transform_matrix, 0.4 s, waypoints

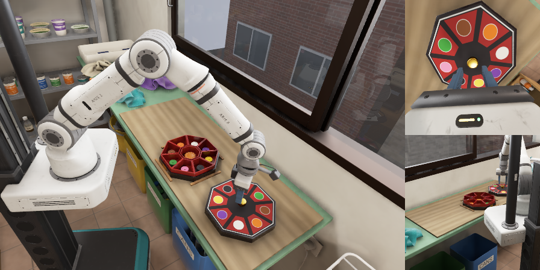R 632 -132 909, 0 0 -100, -48 -88 0, 44. Base. Camera 397 -691 1601, 12 79 -61, 99 -10 6
matrix: 0.876 -0.481 -0.004 0.632 -0.481 -0.877 0.003 -0.132 -0.005 0.000 -1.000 0.909; gripper: 0.044
base: 0.000 0.000 0.000

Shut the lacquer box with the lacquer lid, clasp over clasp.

matrix: 0.872 -0.489 -0.003 0.639 -0.489 -0.872 0.002 -0.138 -0.004 0.000 -1.000 0.904
